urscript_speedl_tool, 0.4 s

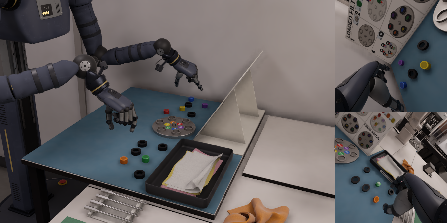R -135 540 1066, 0 100 0, 97 0 -22, 33, tips 15 14 124, 15 80 125, 6 44 75, -10 40 66, -22 39 60. L 106 592 1583, 15 91 39, -94 0 35, 71, tips 15 12 123, 15 -104 124, 6 -43 75, -10 -40 66, -21 -39 60. Base. Camera 670, 1 41 91, 100 -2 0

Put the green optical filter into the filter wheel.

speedl(in_tool([0.018, 0.051, 0.029, 0.00, 0.00, -0.03]), a=5) # right
rq_move(173) # right
set_thumb([0.000, -0.010, 0.000]) # right
set_index([0.000, 0.004, 0.000]) # right
set_middle([0.000, 0.001, -0.003]) # right
set_ring([0.000, 0.000, 0.003]) # right
set_little([0.002, 0.000, 0.000]) # right
speedl(in_tool([0.000, 0.000, 0.000, 0.00, 0.00, 0.00]), a=5) # left
rq_move(69) # left
set_thumb([0.000, 0.000, 0.000]) # left
set_index([0.000, 0.000, 0.000]) # left
set_middle([0.000, 0.000, 0.000]) # left
set_ring([0.000, 0.000, 0.000]) # left
set_little([0.000, 0.000, 0.000]) # left
set_base([0.000, 0.000, 0.000])
